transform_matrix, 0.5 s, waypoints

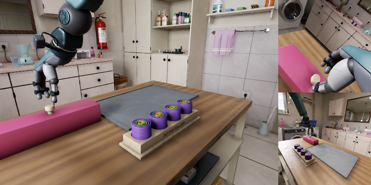R 660 319 122, -4 13 -99, 96 27 0, 40, tips 15 17 125, 23 78 127, 6 65 121. Camera 138 417 274, 72 -62 -30, -66 -75 -2
matrix: -0.265 0.964 -0.039 0.660 0.954 0.268 0.134 0.319 0.140 -0.002 -0.990 0.122; gripper: 0.040; thumb: 0.015 0.017 0.125; index: 0.023 0.078 0.127; middle: 0.006 0.065 0.121

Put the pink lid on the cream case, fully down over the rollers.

gripper: 0.072; thumb: 0.015 -0.013 0.123; index: 0.015 0.105 0.123; middle: 0.006 0.042 0.077
